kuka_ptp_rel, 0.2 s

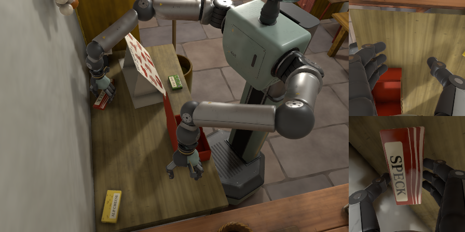R joints 97 36 -122 57 -68 19 -21, 657 -394 908, 2 0 -100, -71 71 -2, 54, tips 0 -37 145, 23 35 147, 0 34 147, -23 34 146. L joints 117 32 -122 100 -72 11 -47, 571 228 1011, 10 10 -99, 93 -36 5, 74, tips 0 47 145, 23 -44 147, 0 -45 147, -23 -44 147. Torso joints 766. Base. Camera 846 588 1961, -33 -51 -79, -85 53 1

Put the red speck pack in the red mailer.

R: PTP_REL {A1 5.33, A2 5.22, A3 2.97, A4 12.55, A5 -1.71, A6 -5.18, A7 2.60}
R: GRIP(39.5)
L: PTP_REL {A1 -0.05, A2 -0.02, A3 -0.03, A4 -0.14, A5 0.03, A6 0.03, A7 -0.11}
L: GRIP(73.7)
